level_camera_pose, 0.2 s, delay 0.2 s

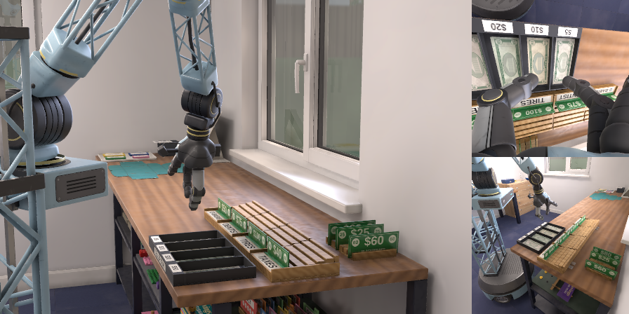R -122 370 1694, -13 96 26, -28 -29 91, 41, tips 0 -33 176, 30 125 157, 0 31 178, -30 125 157. Base. Camera 539, 0 15 99, 100 0 0
R469593673487596526472471591041t500500500i500500500m500500500r500500500 B500500500

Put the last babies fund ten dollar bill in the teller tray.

R465574673494598517471482594050t500495500i500500501m500504500
